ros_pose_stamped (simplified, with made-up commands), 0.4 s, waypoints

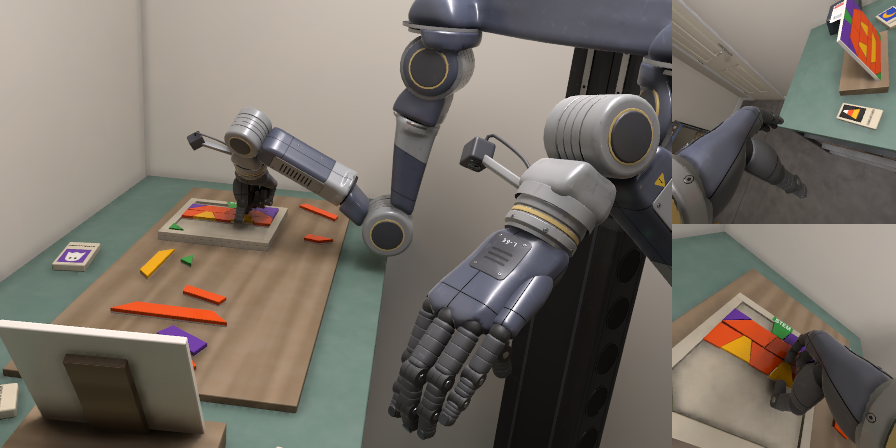R 251 -533 30, 7 -5 -100, -69 -72 -1, 18, tips 17 24 107, 17 68 108, 7 45 63, -10 42 56, -22 41 51. L 517 278 198, 0 0 -100, -100 0 0, 96, tips 15 12 123, 21 -106 124, 4 -106 125, -13 -107 122, -28 -104 102. Base. Camera 911 596 517, -58 -73 -35, -80 60 7
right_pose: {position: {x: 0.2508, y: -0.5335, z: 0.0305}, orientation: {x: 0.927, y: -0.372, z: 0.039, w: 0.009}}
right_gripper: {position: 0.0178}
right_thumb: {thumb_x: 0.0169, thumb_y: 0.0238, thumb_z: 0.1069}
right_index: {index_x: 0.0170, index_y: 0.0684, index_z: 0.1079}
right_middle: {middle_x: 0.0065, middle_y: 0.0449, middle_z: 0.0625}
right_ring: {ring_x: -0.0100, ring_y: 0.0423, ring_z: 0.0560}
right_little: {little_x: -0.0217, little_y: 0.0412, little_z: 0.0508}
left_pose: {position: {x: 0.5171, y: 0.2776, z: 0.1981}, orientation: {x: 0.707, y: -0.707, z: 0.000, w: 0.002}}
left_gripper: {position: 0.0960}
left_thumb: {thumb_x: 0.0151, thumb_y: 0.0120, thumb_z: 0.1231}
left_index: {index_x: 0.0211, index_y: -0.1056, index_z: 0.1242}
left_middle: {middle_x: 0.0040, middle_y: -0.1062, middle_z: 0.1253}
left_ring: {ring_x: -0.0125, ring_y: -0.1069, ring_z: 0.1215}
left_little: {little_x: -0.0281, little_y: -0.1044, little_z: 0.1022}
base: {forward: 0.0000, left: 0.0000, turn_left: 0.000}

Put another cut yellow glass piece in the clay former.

right_pose: {position: {x: 0.2483, y: -0.5369, z: 0.0293}, orientation: {x: 0.927, y: -0.372, z: 0.039, w: 0.009}}
right_gripper: {position: 0.0026}
right_thumb: {thumb_x: 0.0168, thumb_y: 0.0291, thumb_z: 0.1044}
right_index: {index_x: 0.0181, index_y: 0.0633, index_z: 0.1061}
right_middle: {middle_x: 0.0066, middle_y: 0.0444, middle_z: 0.0628}
right_ring: {ring_x: -0.0106, ring_y: 0.0418, ring_z: 0.0562}
right_little: {little_x: -0.0213, little_y: 0.0412, little_z: 0.0507}
left_pose: {position: {x: 0.5168, y: 0.2776, z: 0.1983}, orientation: {x: 0.707, y: -0.707, z: 0.000, w: 0.001}}
base: {forward: -0.0002, left: 0.0000, turn_left: 0.000}
